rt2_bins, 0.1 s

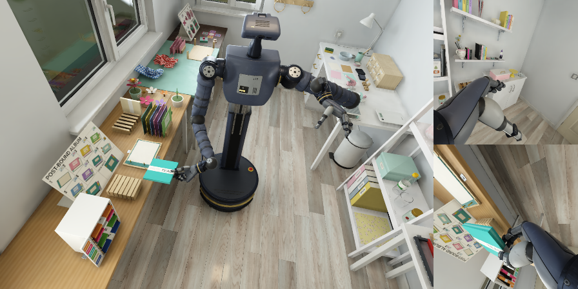R 478 -371 143, 31 -92 23, 4 -23 -97, 10, tips 16 35 124, 24 61 125, 7 59 125, -10 42 56, -22 42 51. L 493 330 596, 78 -23 -58, -41 -89 -20, 96, tips 15 12 123, 21 -106 124, 4 -106 125, -13 -107 122, -28 -104 102. Base. Camera 1263 -155 1263, -68 1 -74, -7 99 8

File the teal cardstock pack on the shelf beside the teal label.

0 132 133 127 124 131 131 255 128 128 128 128 128 128 128 128 128 128 128 128 128 128 128 128 128 128 128 128 128 0 128 128 128 128 128 128 128 128 128 128 128 128 128 128 128 128 128 128
